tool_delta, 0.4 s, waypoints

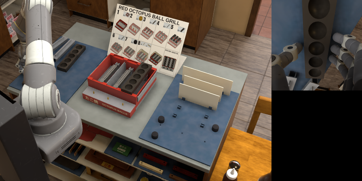R -562 1269 1396, 0 100 0, -99 0 16, 68, tips 0 -47 175, 30 45 178, 0 44 178, -30 45 178. Base. Camera 2146, -1 72 70, 100 1 0

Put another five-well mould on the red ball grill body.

R500500500500500500490t500505500i500495500m500495500r500496500 B500500500
